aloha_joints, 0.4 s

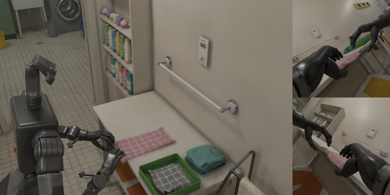R joints -9 42 -27 129 -27 -2 53, 373 -80 759, 59 52 -62, 46 41 79, 53, tips 15 13 124, 21 81 125, 4 82 125, -13 81 122, -28 84 109. L joints -5 37 -32 128 1 -6 20, 377 43 757, 58 -53 -62, -45 42 -79, 49, tips 15 -15 124, 21 -79 126, 3 -79 126, -13 -79 122, -28 -81 110. Torso joints 185. Base. Camera 1 -1249 1841, 37 78 -50, 90 -44 -2
[-0.083, 0.638, -0.557, 2.234, 0.018, -0.104, 0.351, 0.51, 0.015, -0.015, 0.124, 0.021, -0.079, 0.126, 0.003, -0.079, 0.126, -0.013, -0.079, 0.122, -0.028, -0.081, 0.110, -0.155, 0.741, -0.474, 2.257, -0.475, -0.043, 0.919, 0.56, 0.015, 0.013, 0.124, 0.021, 0.081, 0.125, 0.004, 0.082, 0.125, -0.013, 0.081, 0.122, -0.028, 0.084, 0.109, 0.185, 0.000, 0.000, 0.000]

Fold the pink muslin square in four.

[-0.034, 0.616, -0.584, 2.175, 0.022, -0.091, 0.350, 0.57, 0.015, -0.012, 0.124, 0.021, -0.082, 0.126, 0.004, -0.082, 0.126, -0.013, -0.083, 0.122, -0.028, -0.084, 0.110, -0.098, 0.715, -0.513, 2.204, -0.472, -0.040, 0.915, 0.62, 0.015, 0.009, 0.124, 0.021, 0.084, 0.125, 0.004, 0.084, 0.125, -0.013, 0.085, 0.122, -0.027, 0.087, 0.109, 0.185, 0.000, 0.000, 0.000]
